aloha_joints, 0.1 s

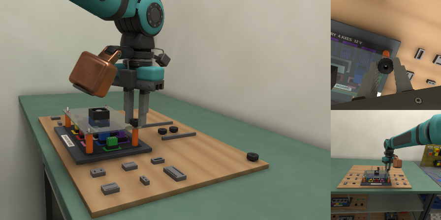R joints -37 -4 111 0 73 169, 493 331 90, 0 0 -100, 75 -66 -1, 24. Camera 411 -262 256, 24 94 -23, 97 -23 5
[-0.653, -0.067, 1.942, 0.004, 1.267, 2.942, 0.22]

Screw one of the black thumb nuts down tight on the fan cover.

[-0.657, -0.066, 1.940, -0.005, 1.270, 2.948, 0.31]
